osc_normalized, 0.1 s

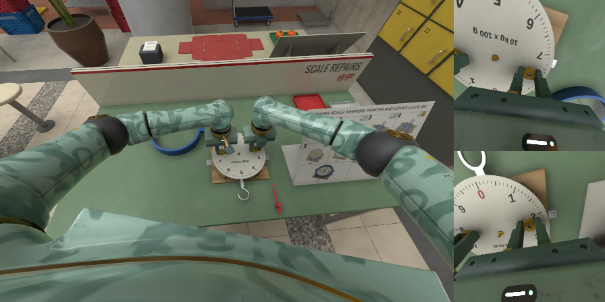R 492 -42 66, 1 0 -100, 28 -96 0, 23. L 455 88 67, 0 0 -100, -28 96 0, 22. Base. Head 9 58. Camera 112 11 634, 52 9 -85, 16 -99 0

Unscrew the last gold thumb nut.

[0.000, 0.000, 0.000, -0.002, 0.001, 0.352, 1.00, 0.000, -0.002, 0.000, -0.001, 0.007, 0.354, 1.00, 0.000, 0.000, 0.000, 0.000, 0.000]
